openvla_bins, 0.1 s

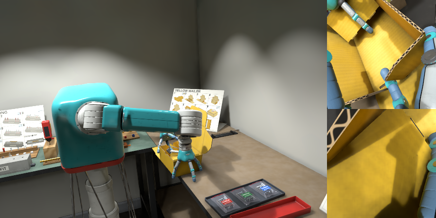R 116 309 1247, 10 96 26, 93 -18 31, 126, tips 0 -72 123, 85 0 116, 0 73 123, -73 0 123. L 47 223 1434, 31 76 -57, -94 16 -31, 126, tips 0 80 120, 99 0 106, 0 -89 114, -7 0 123. Base. Camera 1461, -8 -96 -26

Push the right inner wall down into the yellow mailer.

128 128 128 128 128 128 255 128 128 128 129 128 127 128 128 128 128 128 128 128 128 128 128 128 128 255 128 128 128 128 128 128 128 128 128 128 128 128 128 128 128
